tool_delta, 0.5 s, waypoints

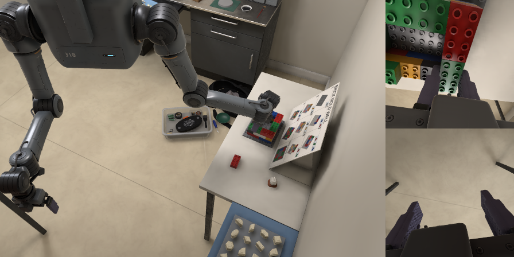R -576 1038 439, 0 100 0, -100 0 5, 94. L 297 1126 892, -13 99 7, -50 0 -87, 30. Base. Camera 1193, -1 79 62, 100 1 0

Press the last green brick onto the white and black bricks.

R500502499500500500500 L500500500500500500510 B500500500
